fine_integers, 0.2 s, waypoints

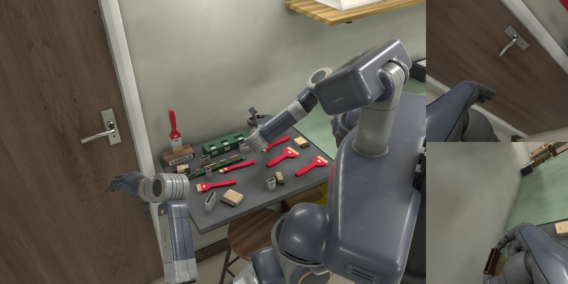R 536 -499 105, 78 -52 -35, -55 -83 0, 27, tips 15 18 124, 16 74 126, 6 45 62, -10 43 56, -22 42 51. L 578 180 230, 38 8 -92, -90 27 -35, 96, tips 15 12 123, 21 -106 124, 4 -106 125, -13 -107 122, -28 -104 102. Base. Camera -32 650 959, 45 -66 -60, -85 -52 -7
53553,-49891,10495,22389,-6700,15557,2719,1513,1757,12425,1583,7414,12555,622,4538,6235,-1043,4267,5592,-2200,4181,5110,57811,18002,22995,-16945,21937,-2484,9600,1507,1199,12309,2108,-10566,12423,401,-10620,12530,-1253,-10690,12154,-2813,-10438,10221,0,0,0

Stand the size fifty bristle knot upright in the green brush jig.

53612,-49923,10527,22851,-6967,14956,1207,1697,3937,11946,1800,5184,11930,624,4540,6226,-1017,4255,5600,-2145,4135,5141,57793,18021,23004,-16945,21936,-2485,9600,1507,1199,12309,2108,-10566,12423,401,-10620,12530,-1253,-10690,12154,-2813,-10438,10222,-14,-5,-1
